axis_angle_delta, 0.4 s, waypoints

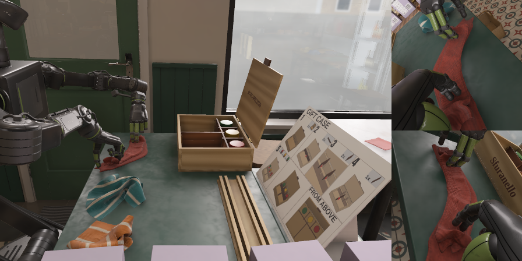R 367 -73 826, -1 0 -100, 71 70 0, 62, tips 15 8 125, 24 85 125, 6 85 125, -10 40 66, -22 39 60. L 439 150 824, 0 0 -100, -6 100 0, 62, tips 15 -8 125, 24 -86 125, 6 -86 125, -10 -40 66, -21 -39 60. Base. Camera 591 -1037 1347, 9 92 -38, 100 -8 4

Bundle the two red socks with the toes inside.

right position: -0.3 -0.2 6.9; thumb: 0.0 0.0 0.0; index: -0.1 0.1 0.0; middle: 0.0 0.0 0.0; ring: 0.0 0.0 0.0; little: 0.0 0.0 0.0
left position: 0.0 0.3 7.0; gripper: 6.2; thumb: 0.0 0.0 0.0; index: 0.0 0.0 0.0; middle: 0.0 0.0 0.0; ring: 0.0 0.0 0.0; little: 0.0 0.0 0.0
base: 0.0 0.0 0.0
